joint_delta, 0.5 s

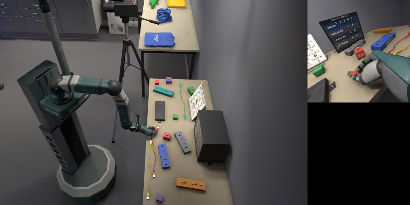R joints -25 85 93 -62 73, 592 293 14, 34 80 -50, 91 -42 -5, 1, tips 15 36 124, 16 58 125, 7 45 63. Torso joints 836. Base. Camera 1051 -653 1423, -31 61 -73, 88 47 2

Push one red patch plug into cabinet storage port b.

R511392600515490499t504530486i506470484m500500499
